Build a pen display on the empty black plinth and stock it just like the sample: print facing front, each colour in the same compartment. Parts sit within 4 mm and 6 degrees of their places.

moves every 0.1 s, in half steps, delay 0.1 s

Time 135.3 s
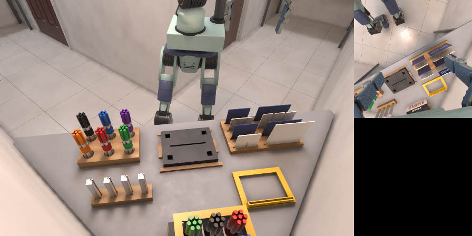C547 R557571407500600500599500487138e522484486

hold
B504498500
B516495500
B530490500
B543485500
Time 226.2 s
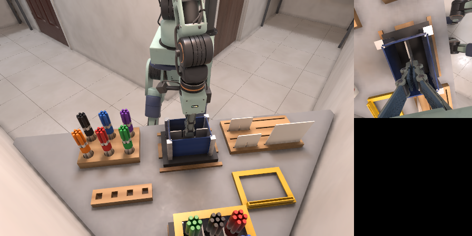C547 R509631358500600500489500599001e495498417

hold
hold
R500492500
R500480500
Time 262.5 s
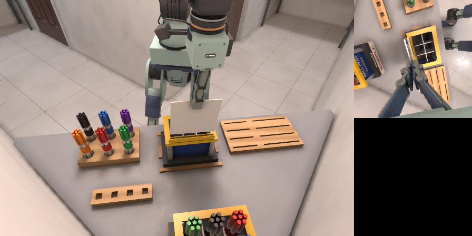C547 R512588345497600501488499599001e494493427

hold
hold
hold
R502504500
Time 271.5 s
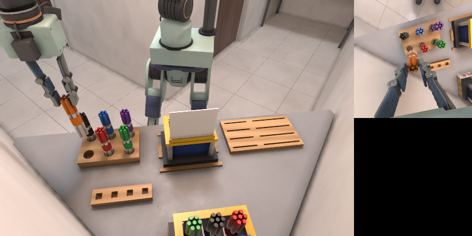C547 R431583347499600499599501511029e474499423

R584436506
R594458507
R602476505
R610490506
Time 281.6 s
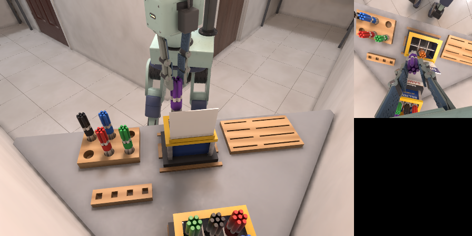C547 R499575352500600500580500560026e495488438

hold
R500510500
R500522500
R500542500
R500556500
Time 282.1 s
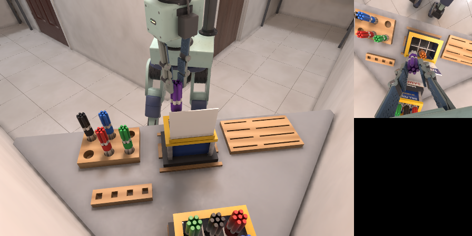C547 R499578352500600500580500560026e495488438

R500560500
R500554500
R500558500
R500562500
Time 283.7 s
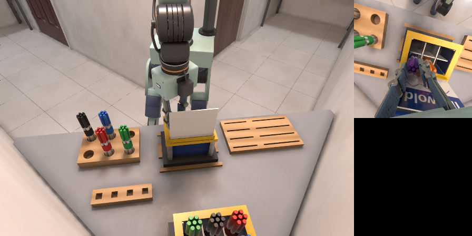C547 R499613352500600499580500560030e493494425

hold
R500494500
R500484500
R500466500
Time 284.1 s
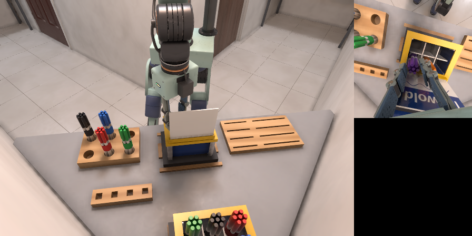C547 R498612352500600500580500560033e493494425

R500444500
R500424500
R500412500
R498414498
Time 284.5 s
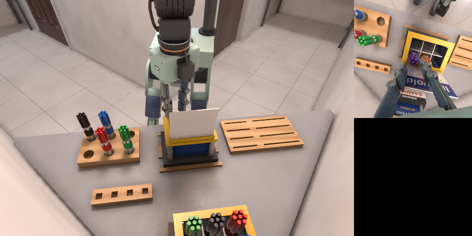C547 R498599352500600499580500560033e494491431

R496432501
R487458504500508500511
R467482509502518500500
R449500512502526500500
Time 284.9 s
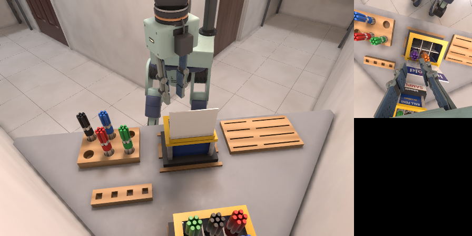C547 R496586353500600499583500556034e494489437

R438516514500532500500
R432526517500536500500
R428530518500538500500
R430530518500536500500
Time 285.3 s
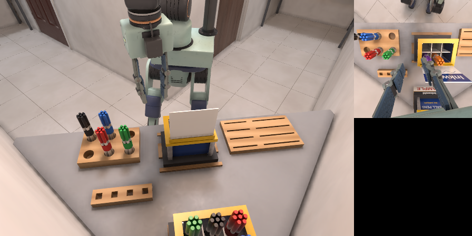C547 R482590356500600499594500534044e492488438

R432528519500536502500
R432528517500536502500
R430530518500536502500
R430530518500536500500
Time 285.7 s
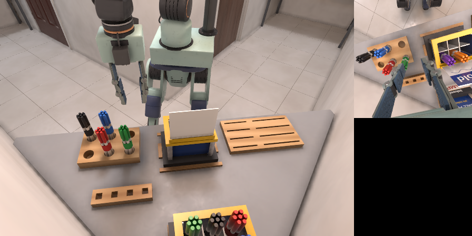C547 R467596360500600500600500507044e489489437

R428528520500536500500
R428528518500536502500
R432530517500536502500
R434534517500534500500
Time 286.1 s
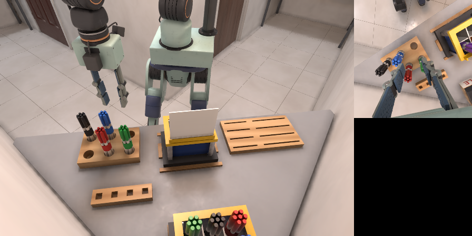C547 R452602364500600500598500480044e485490435

R440536516500530500500
R455534511500522502500
R479528506498512502500
R494518501
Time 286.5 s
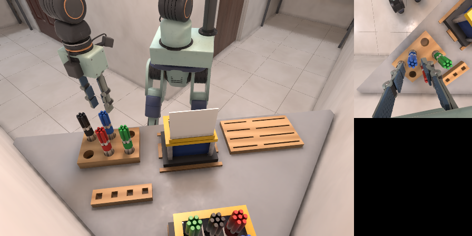C547 R441610367500600500592500461044e480493431

hold
hold
hold
R502508500
R502518500
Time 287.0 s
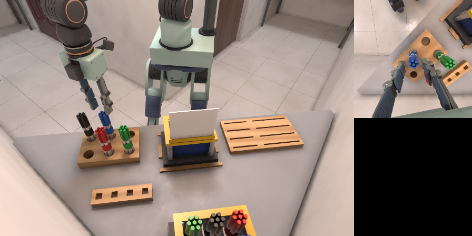C547 R440611367499600499592500460044e480493430

R500526500
R500530500
R500524500
R500516500
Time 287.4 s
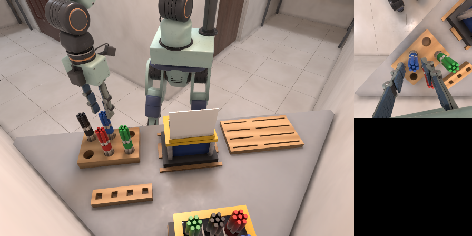C547 R440616367499600499592500461044e479495428

hold
hold
R500500500500500500460
R500500500500500500460
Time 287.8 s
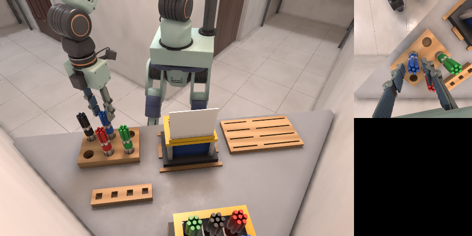C547 R440619367499600499592500461044e478495427

R500500500500500500460
R500500500500500500465
hold
hold
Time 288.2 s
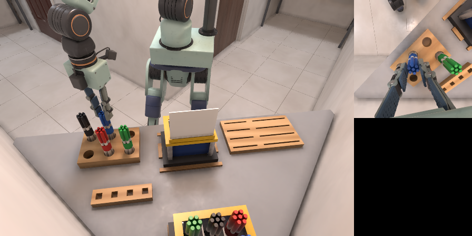C547 R440619367499600499592500461027e478496427

R500498500
R500488500
R500476500
R500464500
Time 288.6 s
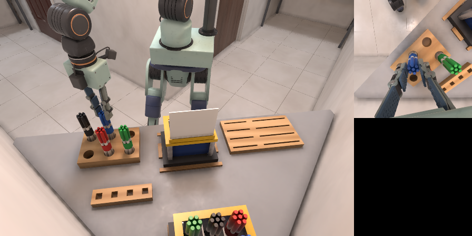C547 R440618367499600499592500461026e478495427

R502456500
R510448498
R522444496
R547442492
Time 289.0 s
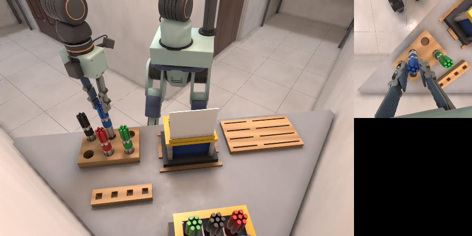C547 R441608367499600499592500461026e481493432

R571440488
R585444488
R587448488
R589450487
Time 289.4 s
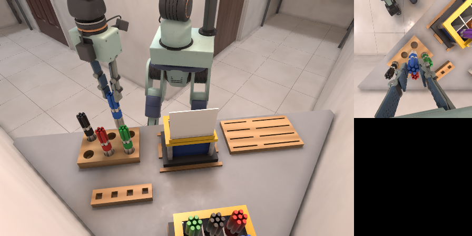C547 R455595365499600499592501461026e488489438

R591448485
R591448485
R591448485
R589448487
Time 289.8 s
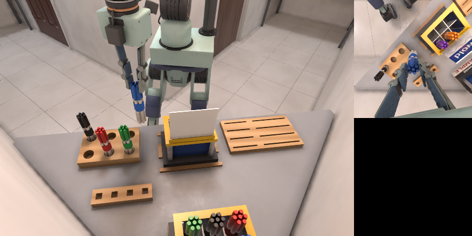C547 R474584362499600499592501461026e494487444

R591448487
R589448487
R591448485
R593454485
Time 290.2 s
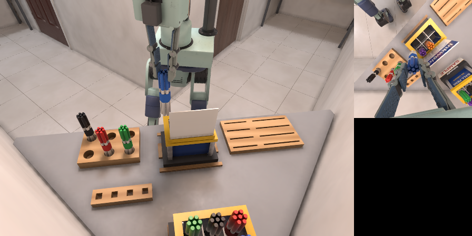C547 R494573359499600499592500460026e497486446

R593464487
R581484489
R567504489
R547530492
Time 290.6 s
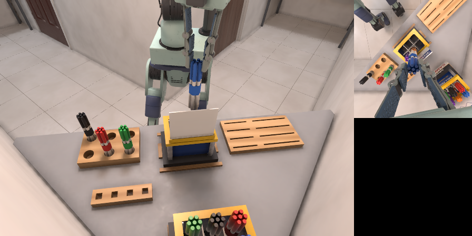C547 R514565356499600499592501461026e500487443

R530546495
R514544498
R504528499
R500514500
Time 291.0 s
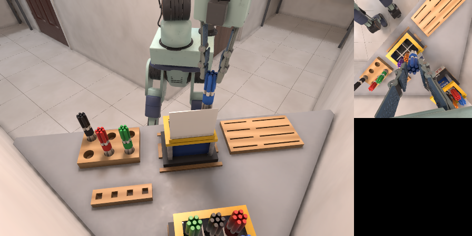C547 R521573355499600499592500460026e502488440

hold
hold
hold
R500508500
R500522500
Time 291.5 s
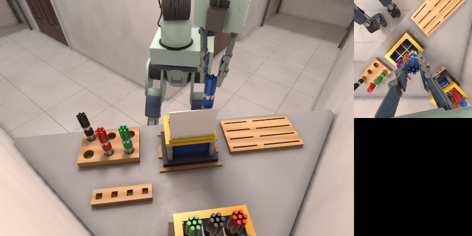C547 R521575355500600499592500461026e502488439

R500542500
R498558500
R498560500
R500554500
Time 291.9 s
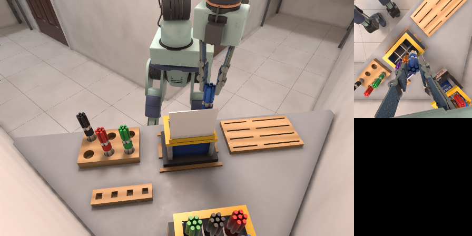C547 R521583355500600499592500461026e502488437

R500554500
R500560500
R500568500
R500570500
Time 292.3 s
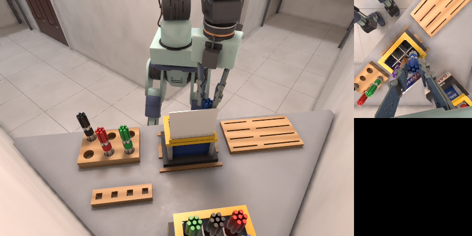C547 R521596355500600499592500461026e502490433

R500566500
R500554500
R500536500
R500520500
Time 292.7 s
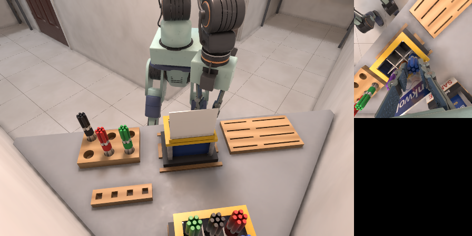C547 R521609355500600499592500461026e503493427

hold
hold
hold
R500500500500500500510
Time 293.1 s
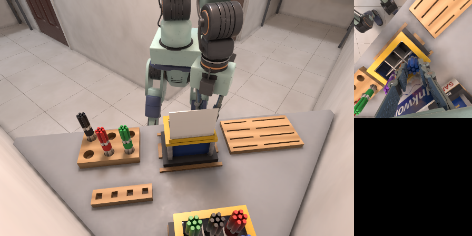C547 R521613355500600499592500461026e503494425

R500500500500500500506
hold
hold
R500498500
R500488500
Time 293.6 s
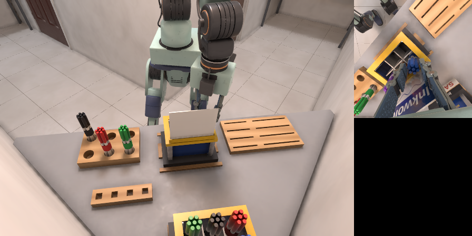C547 R521613355500600499592500461033e503494425

R500474500
R500450500
R500428498
R500412500
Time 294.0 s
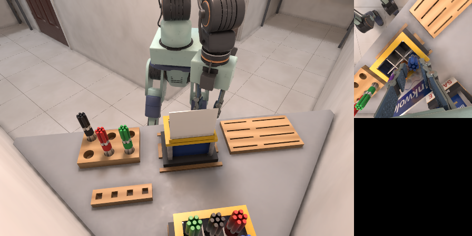C547 R521607355500600499592500461032e503492429

R500410500
R496426501
R486450500500498500511
R462474502500494500500
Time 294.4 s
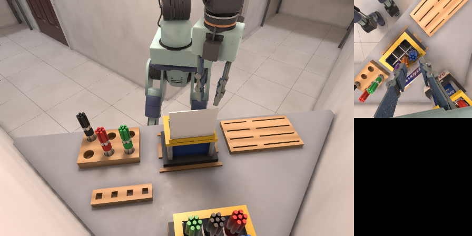C547 R521589355500600499592500461033e502489436

R438492506502490500500
R416510508502488500500
R400522508500484500500
R394526509500484500500
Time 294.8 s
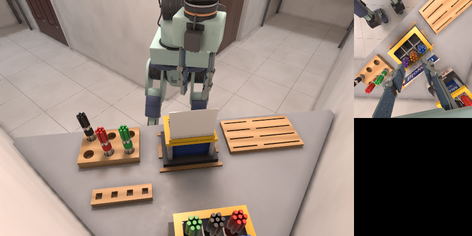C547 R508586356500600499594500467044e499488439

R394524511500484502500
R392526512500484502500
R394526511500484502500
R392528510500484502500
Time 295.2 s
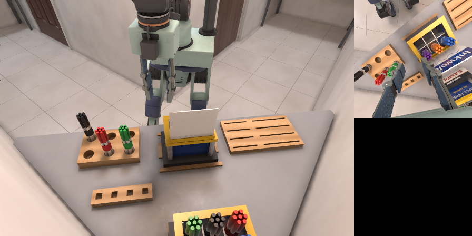C547 R485592358500600499598500479044e494488439

R392528510500484502500
R394526509500484500500
R392526512500484500500
R392526510500484502500
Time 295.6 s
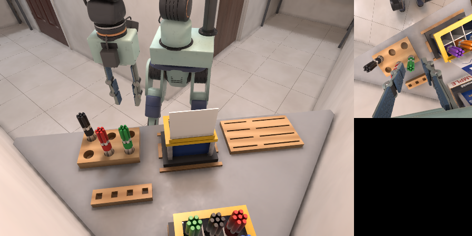C547 R462597360500600499600500491044e488490436

R394526509500484502500
R394526509500484502500
R398528511500484502500
R412530508498486502500
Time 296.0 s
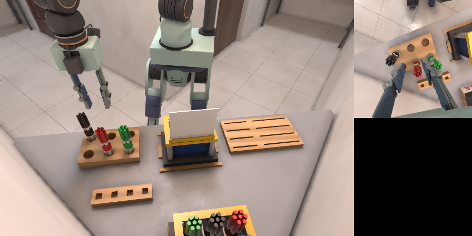C547 R438603363500600500600500503044e478494430

R432530507498490500500
R460528505500494500500
R486522500500498502500
R500514500
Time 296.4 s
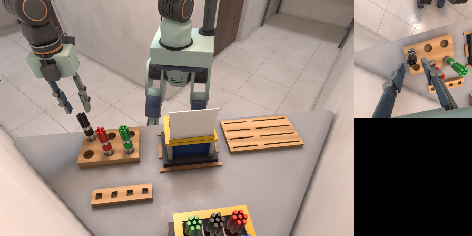C547 R423610364501600500599499511044e470498426

R500504500
hold
hold
R502506500
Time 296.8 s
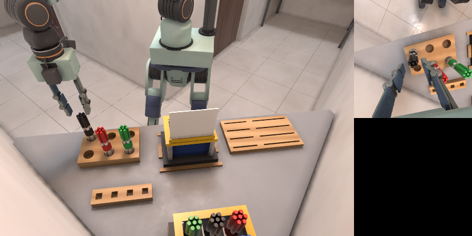C547 R423611364500600500599500512044e469499426

R500516500
R500526500
R500530500
R500526500
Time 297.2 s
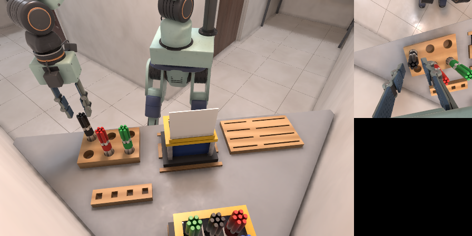C547 R423615364499600500599501512044e469500425

R500516500
hold
hold
R500500500500500500460
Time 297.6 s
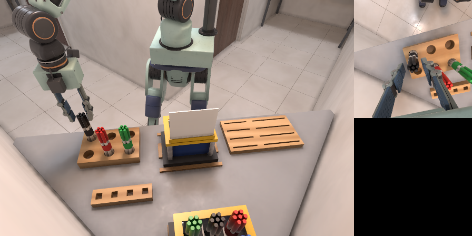C547 R423618364500600500599500512044e468501423

R500500498500500500460
R500500500500500500460
R500500500500500500463
hold
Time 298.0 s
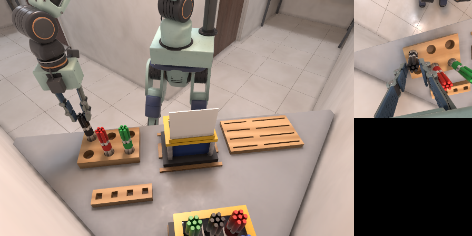C547 R423618364500600500599501512031e468501423

hold
R500498500
R500490500
R500476500
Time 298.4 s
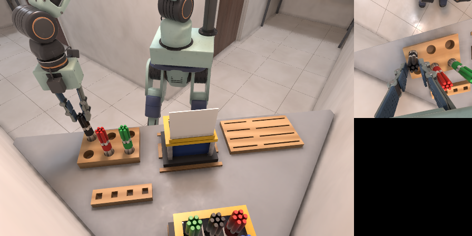C547 R423618364500600500599500512029e468501423

R500462500
R502452500
R512448500
R528446499
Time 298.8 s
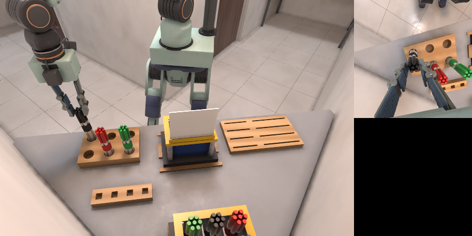C547 R423611364499600500599501511029e470499426

R557448499
R583452498
R597456500
R604458501
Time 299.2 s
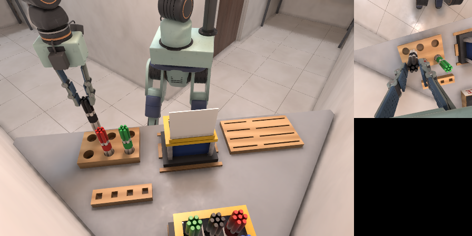C547 R434600364499600499599501511029e477493432

R599460500
R601460498
R601462500
R601460500
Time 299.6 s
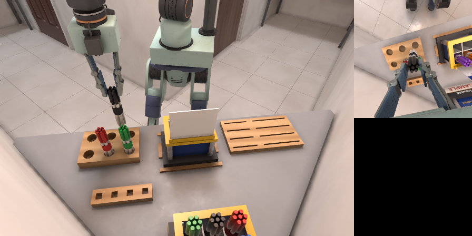C547 R457591364499600499599501511029e487488440

R601460500
R601460498
R599462498
R601460500
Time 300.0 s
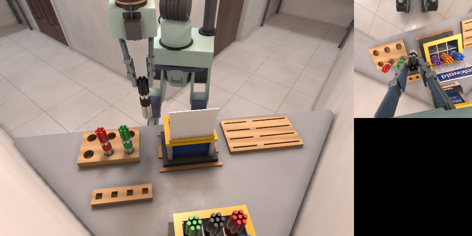C547 R479582364499600499599501511029e494486446

R597462500
R593466499
R577480498
R557492499
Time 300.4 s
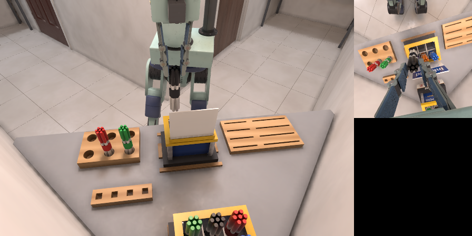C547 R500574364499600499599501511029e498485450

R532506499
R512514500
R502512500
hold
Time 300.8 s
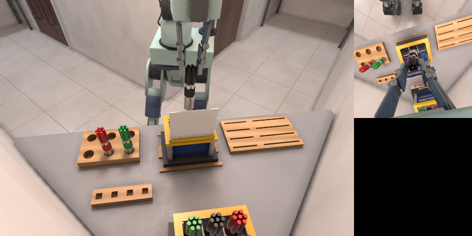C547 R509574363500600500599500511029e499485449

hold
R500510500
R500522500
R500542500
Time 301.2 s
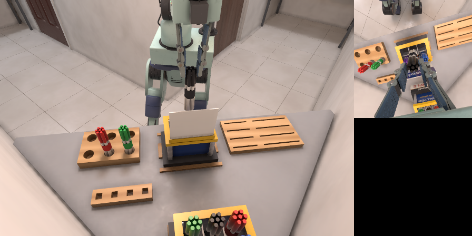C547 R509575363500600500599500511029e499485448

R498556500
R498558500
R500556500
R500556500
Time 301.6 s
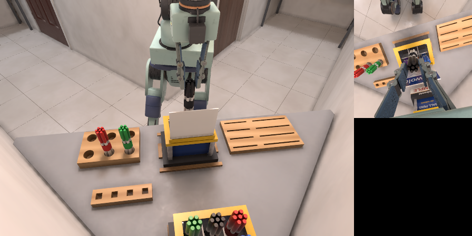C547 R508586363500600500599500511029e498486445

R500560500
R498568500
R500572500
R500566500
